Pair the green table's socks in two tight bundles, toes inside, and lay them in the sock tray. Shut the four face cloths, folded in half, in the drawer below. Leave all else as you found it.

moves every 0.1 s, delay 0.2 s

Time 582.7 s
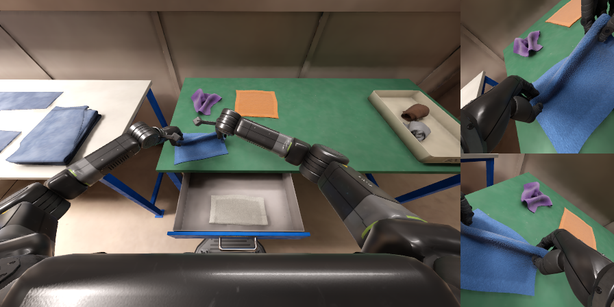C555 R488636368486599500499500600000t516545622i519561625m504560625r488554622l472556609e566593305 L440645365511599504485506401001t516457621i521439625m504441623r488443621l472441609e385592275 E500554

Li498518493
Lt503475487r500501500l500501500
L501503497
Li499519493r500501500
hold
Lt503475487
L501499499500500500500m500508498r500501500l501501500
hold
L500499498m500508497
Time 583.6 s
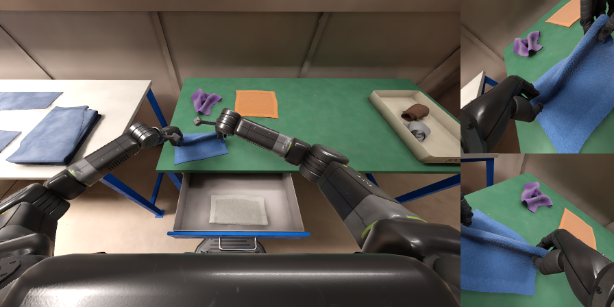C555 R488636369486599500499500600000t516545622i519561625m504560625r488554622l472556609e565593305 L440645365511599504485506401001t516456622i521439625m504441624r488444621l472442609e385592275 E500554

L500498498499500501500t503474486i500520492r500501500l500501500
L500495498
L501493499
L501492500
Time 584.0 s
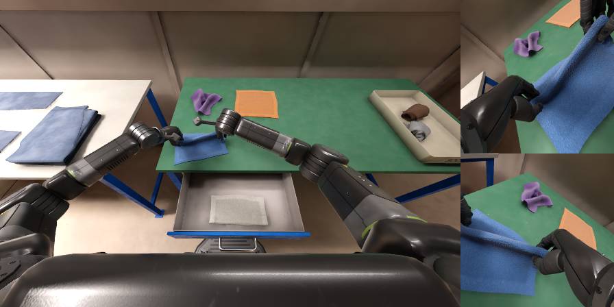C555 R488636368486599500499500600000t516545622i519561625m504560625r488554622l472556609e566593305 L440645365511599504485505401001t516456622i521439625m504442624r488445621l473443609e385592275 E500554

L501493500
hold
hold
hold
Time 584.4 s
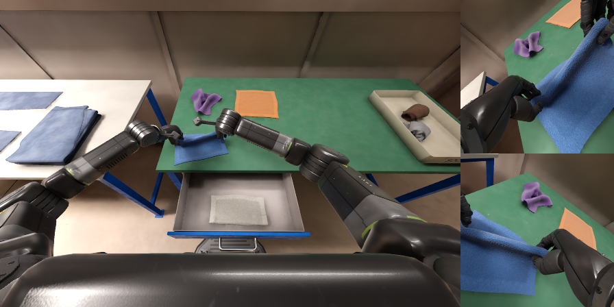C555 R488636368486599500499500600000t516545622i519561625m504560625r488554622l472556609e566593305 L440643365510599503485505401000t516456622i524440625m504442624r488446621l473444609e385591275 E500554

L500497499500501499500t503475487i496519493
L501496498t501484492i497514495m501505498r500498500l500498500
L500495497t500504500i498501499m500496500r500491500l499491500
L501496496t500521503i499489500m500486501r500487500l499484500
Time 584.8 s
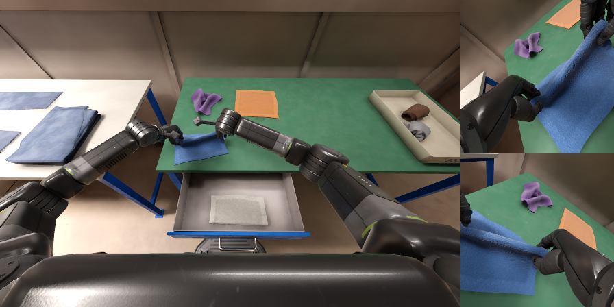C555 R488636368486599500499500600000t516545622i519561625m504560625r488554622l472556609e566593305 L440642365511599503484505401000t516456622i522440626m504442624r488446621l473444609e385591275 E500554

L501498496t499524503i499487500m500486501l500489500
L501499495t499520502i500488500r500490500l501491500
L501499495t500507500i500496500m500497500l501495500
L500498495
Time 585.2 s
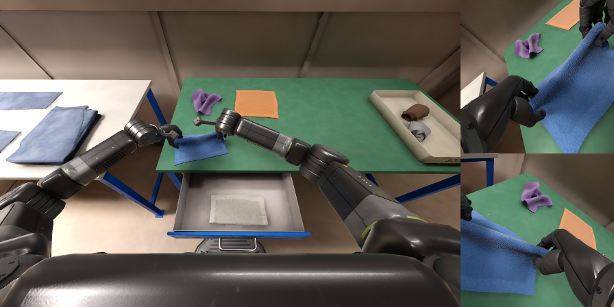C555 R489636368486599500499500600000t516545622i519561625m504560625r488554622l472556609e566593305 L440641364511599503484505401032t515476625i521429625m504428625r488433621l472430610e384590275 E500554

Lt500499500i500501500m500501500
L501499498t500499500i500501500
hold
hold
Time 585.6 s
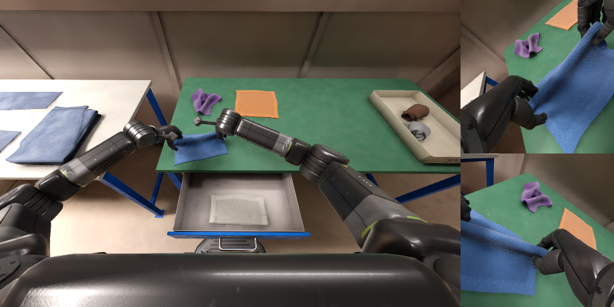C555 R489636368486599500499500600000t516545622i519561625m504560625r488554622l472556609e566593305 L440641362511599503484505401037t515479624i521427625m504428625r488428621l473426610e383590274 E500554

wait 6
L501500499
L501501499
L501503499501500500500
L501503499
L500503498
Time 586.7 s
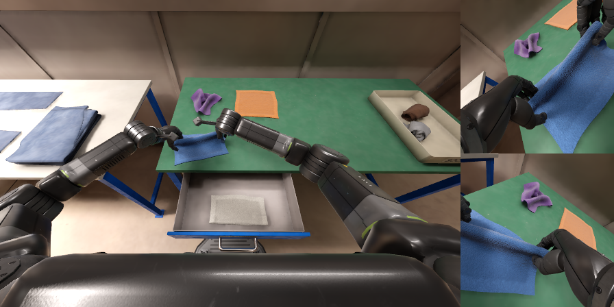C555 R489636368486599500499500600000t516545622i519561625m504560625r488554622l472556609e566593305 L440642362511599503484505401036t515479624i521428625m504428625r488427621l473426610e384590274 E500554

L500502499
L500501499
hold
hold
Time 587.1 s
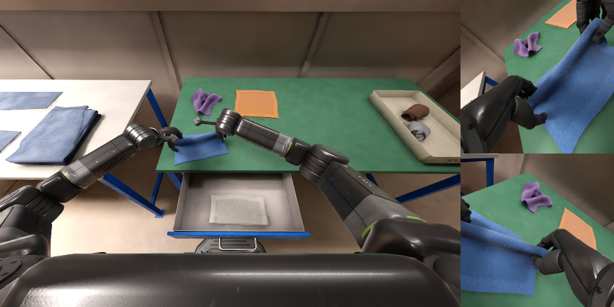C555 R489636368486599500499500600000t516545622i519561625m504560625r488554622l472556609e566593305 L440643362511599504484506401036t515479624i521428625m504428625r488427621l473426610e384591273 E500554

hold
L501499499
L502501499
L502502499
L502502499
L501502499
